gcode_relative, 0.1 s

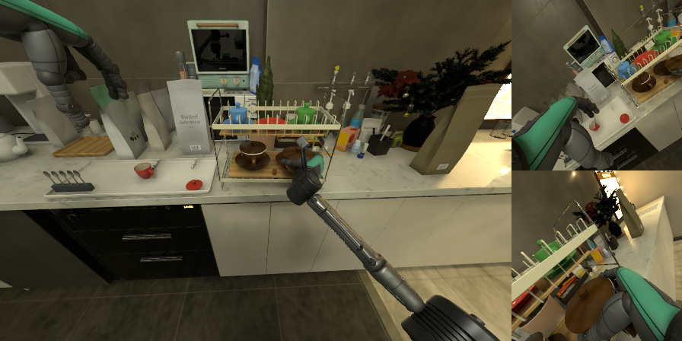R 644 -150 157, 89 29 -34, 32 -95 3, 95, tips 15 -10 123, 21 104 124, 3 97 126, -13 98 122, -28 98 105. L 421 247 397, 17 1 -98, -98 0 -17, 76, tips 15 -1 125, 24 -92 125, 7 -92 125, -10 -40 66, -21 -39 60. Base. Head 0 30. Camera 139 0 469, 81 0 -59, 0 -100 0

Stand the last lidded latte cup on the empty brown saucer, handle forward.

T1 G91 G1 X20.1 Y-1.5 Z-1.1 A-0.4 B-0.5 C0.2 S80.5
T2 G91 G1 X0.0 Y0.0 Z0.0 A0.0 B0.0 C0.0 S76.5
